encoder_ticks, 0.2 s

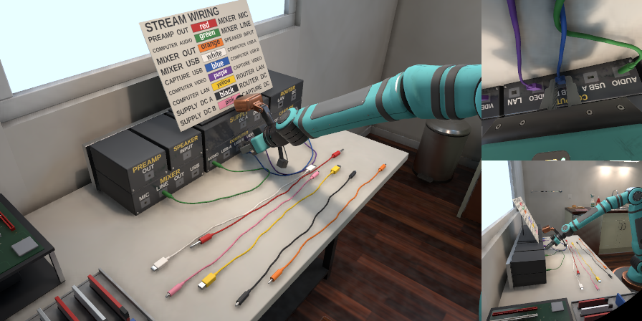R joints 11 13 111 55 10 -62, 880 -121 36, 77 0 -64, -1 100 -1, 17. Camera 201 656 677, 56 -62 -56, -74 -67 0
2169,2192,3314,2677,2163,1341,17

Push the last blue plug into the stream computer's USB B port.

2168,2198,3305,2661,2163,1357,0
